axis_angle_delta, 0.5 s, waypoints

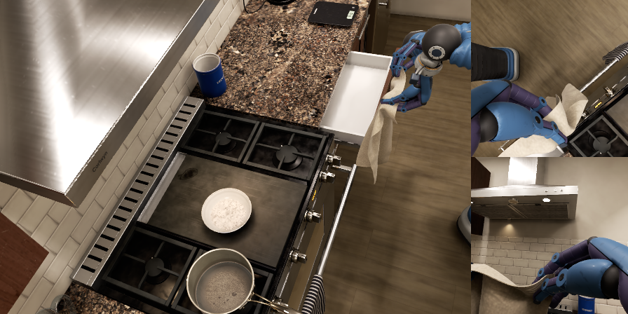R 749 -237 1326, 88 13 -45, 42 -65 63, 0, tips 13 38 144, 24 46 143, 5 48 143, -10 42 137. L 855 -141 1349, 57 -52 -63, 45 -45 77, 0, tips 14 -37 144, 23 -45 142, 5 -44 143, -10 -42 138. Camera 1418 565 2310, -9 -61 -79, -92 36 -17

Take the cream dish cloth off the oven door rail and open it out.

right position: 1.0 -0.4 2.9; rotation: -0.84 0.54 -0.08 15.5; thumb: 0.4 2.7 -0.5; index: -0.5 -1.5 -0.8; middle: 0.0 -1.0 -0.5; ring: 0.0 0.1 0.0
left position: 1.4 0.7 0.3; rotation: 0.74 0.66 0.12 6.8; thumb: 0.3 -2.8 -0.5; index: -0.4 1.5 -0.7; middle: 0.0 1.0 -0.5; ring: 0.0 0.0 0.0
